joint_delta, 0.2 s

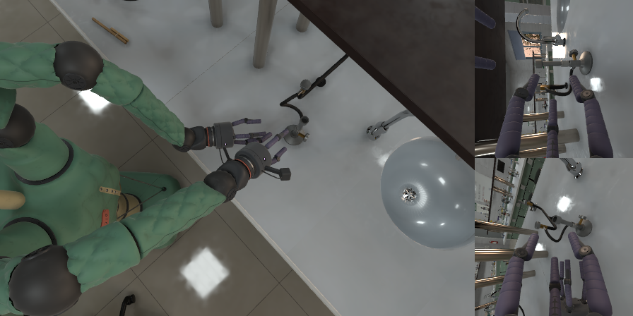R joints -22 55 0 83 125 11 57, 729 200 1067, 62 63 -47, 45 -78 -44, 56. L joints 11 16 70 70 2 -62 99, 682 255 959, 97 19 -14, -2 -51 -86, 56. Torso joints 243. Camera 616 -19 1826, 0 21 -98, 100 4 1

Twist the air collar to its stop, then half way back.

done
